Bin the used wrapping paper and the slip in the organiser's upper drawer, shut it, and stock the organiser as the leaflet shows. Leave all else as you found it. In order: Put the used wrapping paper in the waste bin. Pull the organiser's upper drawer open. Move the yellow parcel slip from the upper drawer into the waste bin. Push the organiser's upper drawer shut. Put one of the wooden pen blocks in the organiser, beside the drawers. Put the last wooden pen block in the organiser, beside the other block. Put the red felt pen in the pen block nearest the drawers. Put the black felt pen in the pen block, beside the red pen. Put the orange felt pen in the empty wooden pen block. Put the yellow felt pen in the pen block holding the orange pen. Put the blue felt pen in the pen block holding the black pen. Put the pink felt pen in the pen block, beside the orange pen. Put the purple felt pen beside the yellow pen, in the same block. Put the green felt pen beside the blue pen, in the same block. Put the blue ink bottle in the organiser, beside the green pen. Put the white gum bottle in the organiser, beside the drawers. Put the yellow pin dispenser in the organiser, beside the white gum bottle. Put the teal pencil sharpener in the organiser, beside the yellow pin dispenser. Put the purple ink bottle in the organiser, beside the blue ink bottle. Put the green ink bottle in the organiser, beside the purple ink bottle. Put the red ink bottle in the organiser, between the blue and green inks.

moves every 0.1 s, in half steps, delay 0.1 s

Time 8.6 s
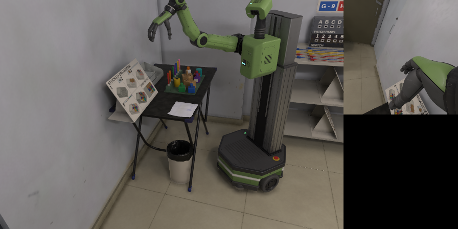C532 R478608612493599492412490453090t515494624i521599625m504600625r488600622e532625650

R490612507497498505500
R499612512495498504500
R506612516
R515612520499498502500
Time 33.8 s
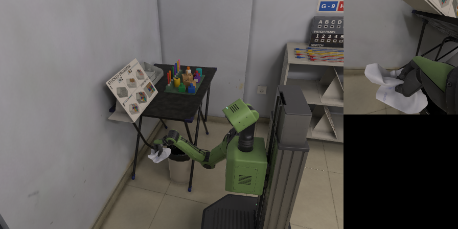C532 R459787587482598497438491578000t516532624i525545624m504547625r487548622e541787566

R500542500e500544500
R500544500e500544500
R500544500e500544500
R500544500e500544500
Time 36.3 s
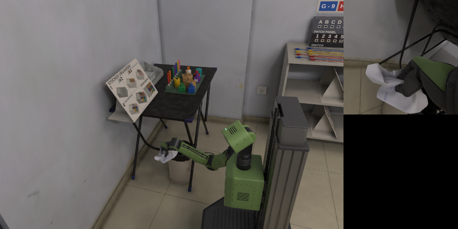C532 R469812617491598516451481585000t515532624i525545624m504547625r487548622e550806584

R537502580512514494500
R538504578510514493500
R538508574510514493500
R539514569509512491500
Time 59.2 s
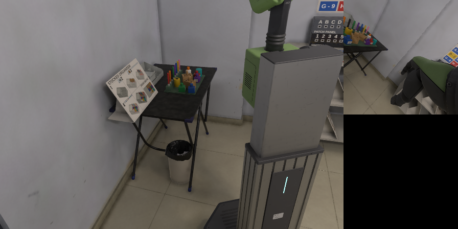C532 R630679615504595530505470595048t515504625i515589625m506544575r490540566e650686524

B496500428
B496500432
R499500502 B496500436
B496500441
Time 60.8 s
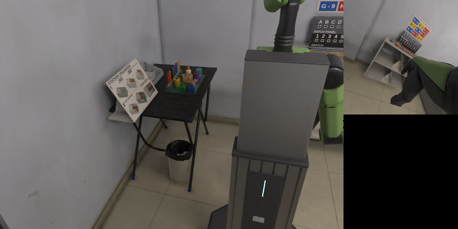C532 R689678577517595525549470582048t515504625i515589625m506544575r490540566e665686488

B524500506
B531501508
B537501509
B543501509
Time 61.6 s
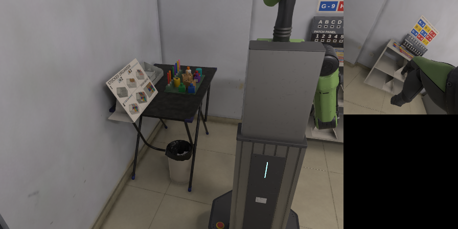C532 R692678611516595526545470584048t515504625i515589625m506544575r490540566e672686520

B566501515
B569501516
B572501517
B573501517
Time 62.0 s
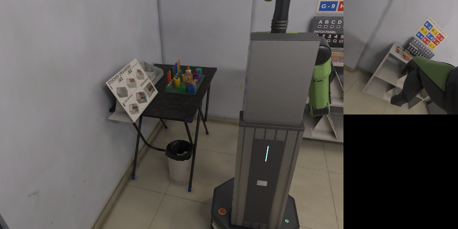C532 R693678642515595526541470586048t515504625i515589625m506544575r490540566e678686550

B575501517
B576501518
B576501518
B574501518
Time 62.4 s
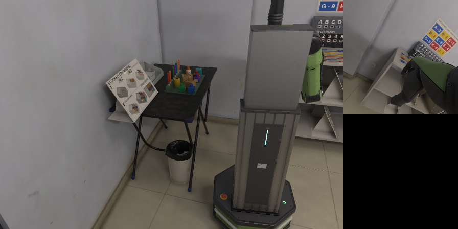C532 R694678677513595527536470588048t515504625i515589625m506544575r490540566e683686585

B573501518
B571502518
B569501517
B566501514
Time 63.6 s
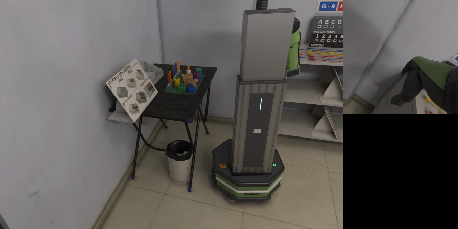C532 R685679762510595528525470592048t515504625i515589625m506544575r490540566e687686669

B517500504
B511500504
hold
B500500506
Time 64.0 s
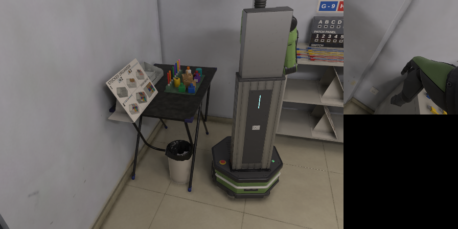C532 R685679771509595528524470592048t515504625i515589625m506544575r490540566e687686678

B499500512
B500500521
B500500528
R498500503 B500500535
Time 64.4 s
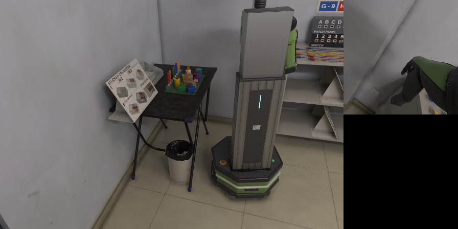C532 R681678772509595529521470593048t515504625i515589625m506544575r490540566e686686680

B500500541
R498498499500500500500 B500500547
B500500553
R499500502 B500500560
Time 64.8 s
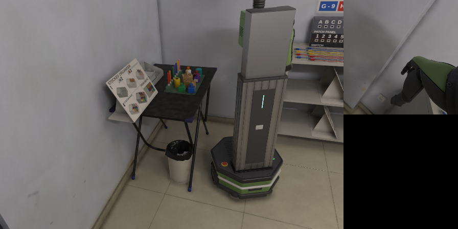C532 R666678779505595530510470595048t515504625i515589625m506544575r490540566e681686687

B500500565
R497500500 B500500569
B500500574
B500500578
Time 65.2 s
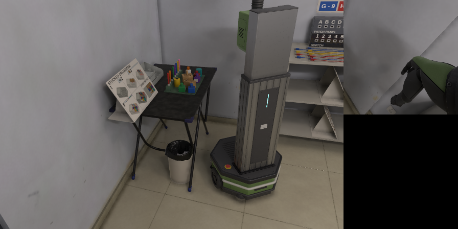C532 R640678785499595530492470595048t515504625i515589625m506544575r490540566e671686698

B500500581
B500500583
B499500585
B499500587
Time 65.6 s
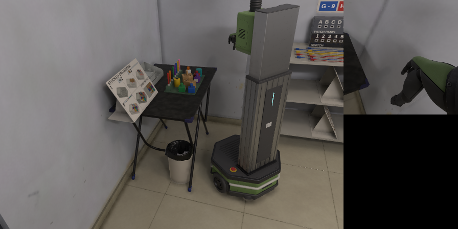C532 R606678786492595529470470591048t515504625i515589625m506544575r490540566e657686708

B500500588
R498500499 B500500588
B500500586
B500500585
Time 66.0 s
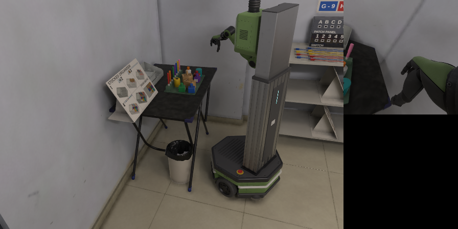C532 R570678777485595526448470580048t515504625i515589625m506544575r490540566e639686716

B500500583
B500500581
B500500576
B500500573
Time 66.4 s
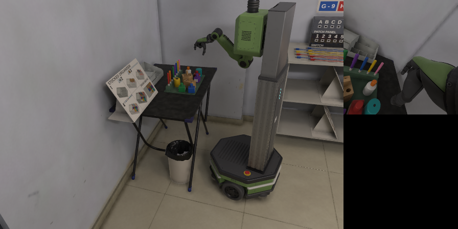C532 R539678761480595522431470566048t515504625i515589625m506544575r490540566e621686718

B500500568
B500500563
B500500557
R502500501 B500500551
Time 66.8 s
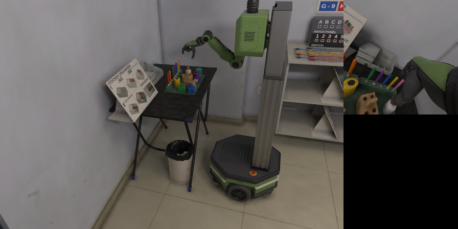C532 R517678743476595517419470550048t515504625i515589625m506544575r490540566e606686717

B500501545
B500501539
B500501531
B500501523
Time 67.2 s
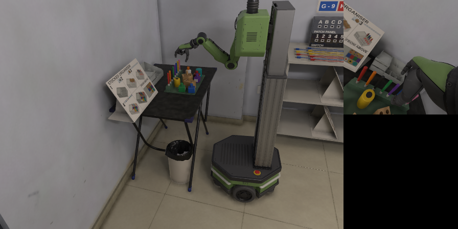C532 R505678728474595514413470539048t515504625i515589625m506544575r490540566e596686715

B500501516
R502500501 B499501509
hold
hold
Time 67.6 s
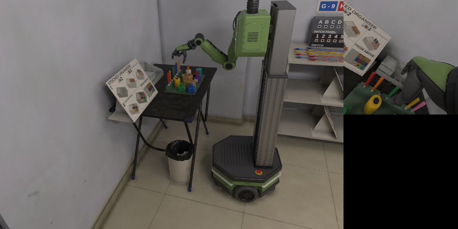C532 R500679722473595513411470534048t515504625i515589625m506544575r490540566e593686713

hold
hold
R479496505 B500500500
R456490510
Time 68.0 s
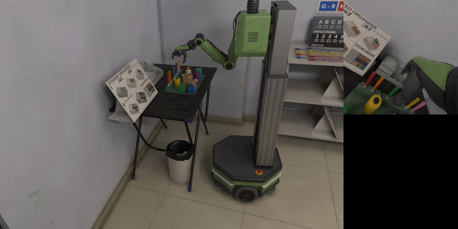C532 R501679722473595513411470534048t515504625i515589625m506544575r490540566e593686713

R427486517502500501500
R409490521500498503500
R402508521
R405532521499498502500
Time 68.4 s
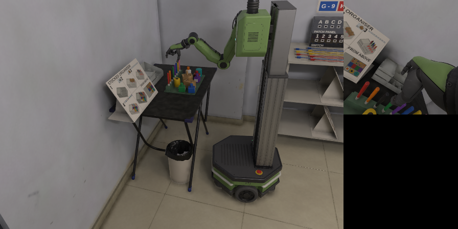C532 R487676725472595513411469534048t515504625i515589625m506544575r490540566e581683712

R417562520500496500500
R434584514500496500500
R454596509497498500500
R471594506497498500500
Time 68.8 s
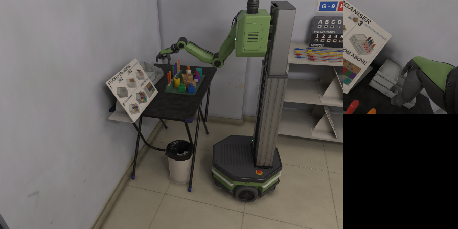C532 R469688729472595511410470532048t515504625i515590625m506544575r490540566e571679710

R485578504
R494558501
R500532500
R502512501500500500500
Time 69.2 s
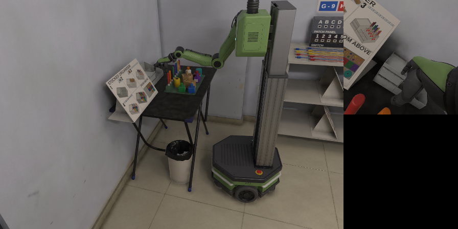C532 R465704730472596510410471531048t515504625i515590625m506544575r490540566e572680708

hold
hold
R500498500
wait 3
R492510501
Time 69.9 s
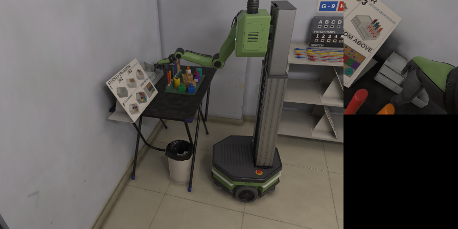C532 R465705730472596510410471531048t515504625i515590625m506544575r490540566e572680708

R485520504
R488522504
R496520502
R500516500
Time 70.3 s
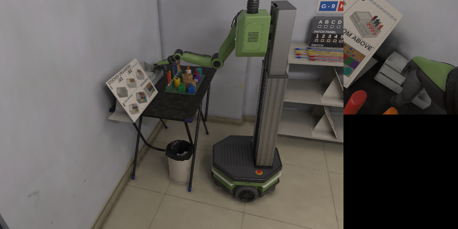C532 R463709731473596509409471531048t515504625i515590625m506544575r490540566e570679708

R503514500
R504510498500500500500
R507510497
R511510498i500498501
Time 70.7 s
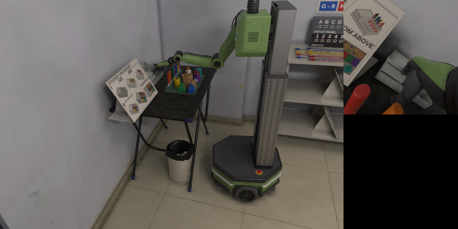C532 R463710731472595509410470531048t515504625i515591625m506544575r490540566e571680708

R515508496
R522506493i500494501
R526504491
R529506491500500497500i501492501
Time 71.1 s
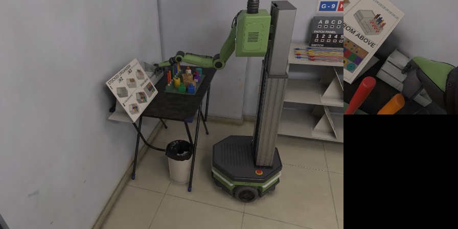C532 R466711730471595509410470531050t515504625i515594625m506544575r490540566e574681708

R526506491i501492501
R519506494i501492501
R508506496500500497500
Ri500492500
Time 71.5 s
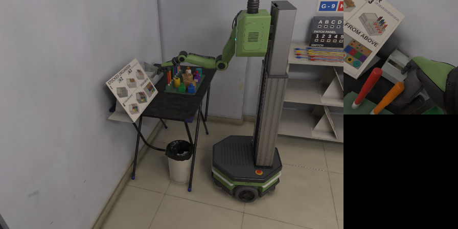C532 R470710728471595509410470530049t515504625i515591626m506544575r490540566e578683707

R501508498
hold
Ri501493500
hold
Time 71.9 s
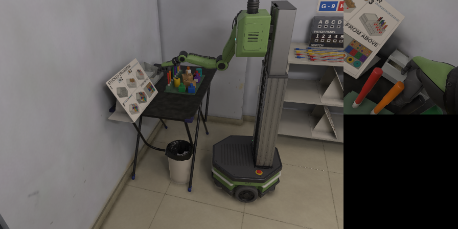C532 R470710728471595509410469530048t515504625i515589625m506544575r490540566e579683707

hold
R501494498i501494501
R500478500
R488464504501500498500
R473458508i500504500
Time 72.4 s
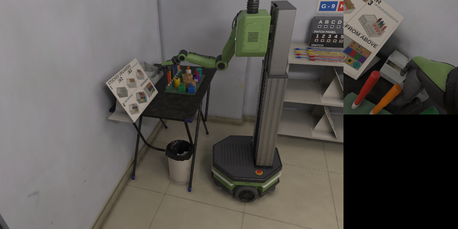C532 R470708728472595510410470531045t515504625i516584626m506544575r490540566e578683707

R466466510i500506500
R469478510500502500500
R481490506
R493496503500500500500
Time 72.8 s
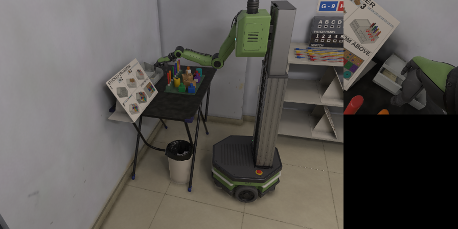C532 R464701730472595510410470531048t515504625i516589626m506544575r490540566e571680708

hold
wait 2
Ri500501500
Rt500496500i501505500m500500511
Rt500491500i505511500m499509532
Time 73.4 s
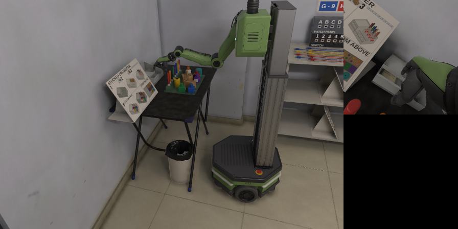C532 R464701730472595510410470531048t515504625i516590626m506544575r490540566e570679709

Rt500487499i506511499m499538545
Rt500489498i506510498m501559535
Rt500493499m502550516
Rm502523501
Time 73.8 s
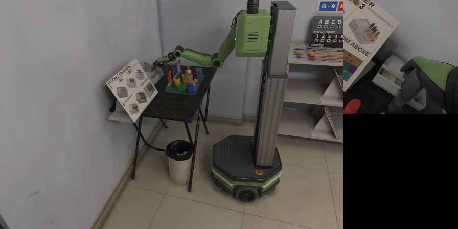C532 R464701730472595510410470531091t515490623i522602626m505590625r490540566e570679709

Rm500509500
hold
hold
R487496505t500512502i500493501m500491500
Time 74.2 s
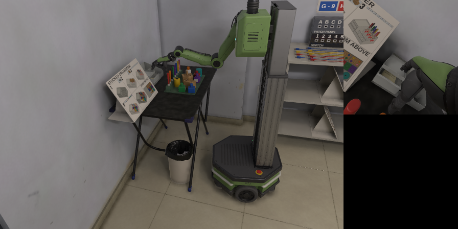C532 R464701730472595510410470531096t515488623i523605625m506607626r490540566e570679709

R471494509502500501500t500516502i500488501m500488500
R465492512500500503500m500489500
R465494512500500503500t500503500i501495499m500496500
R466492513500500503500t500502500i501500499m500496500
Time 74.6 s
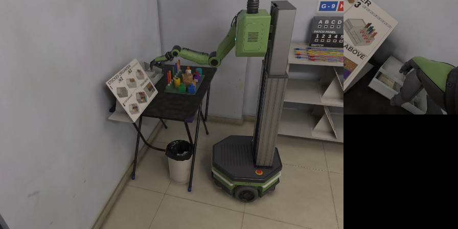C532 R458700732471595511410469531075t515503625i523592626m506594626r490540566e566677709

R467492511500500503500i500498499m500496499
R467494511500500503500t500499500i500502500m500500499
R466496510499500504500t500505500i500498500m500498500r500501499
R467502511t500501499r500501500
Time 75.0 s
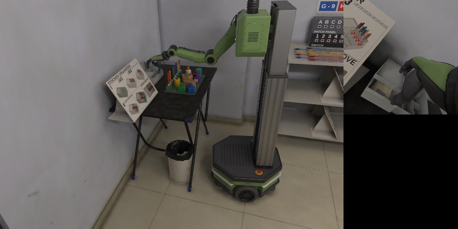C532 R451699735469595511411467531074t515503625i524592626m506592625r490540566e560672710

R474512509500500503500t500505500i500497500m500496500r500500499
R487520505501498506500t500498500m500499500r500500501
R496524502503498510500
R502524501503498510500
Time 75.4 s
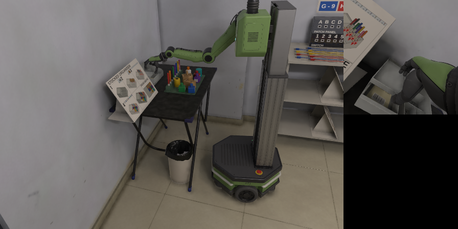C532 R446702736466593511412464530068t515506625i524589626m506589625r490540566e556669710

R503522500504498508500
R501516498
R501514498500500503500
R507510497
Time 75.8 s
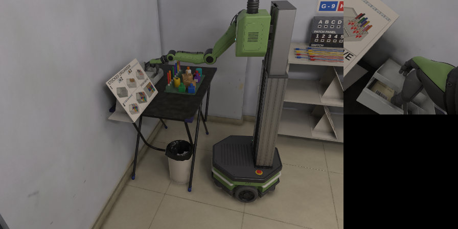C532 R446706736462591513413460528070t515504625i524589626m506589625r490540566e558671709

R512510496500500500500
R516504494
R523502492
R530502489
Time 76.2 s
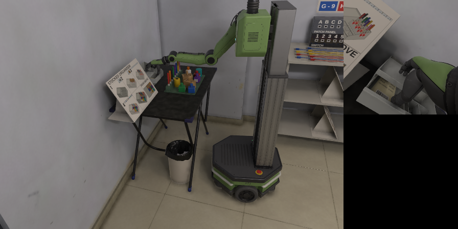C532 R449707735461591512413459528070t515505625i524589626m506589625r490540566e560673709

R535502488500498500500t500499499
R538502488502498504500
R539500486501498508500
R536500487501498508500
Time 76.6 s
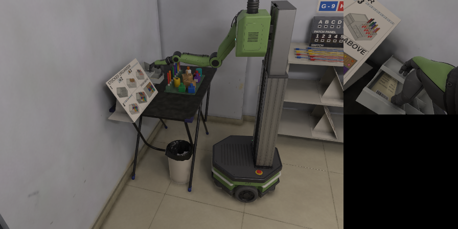C532 R456707733460591513413458527069t515505624i524589626m506589625r490540566e568678708

R533500489502498504500t499499500
R529502491500500497500
R524504490499502492500t499499500
R517504493497502490500t500499500
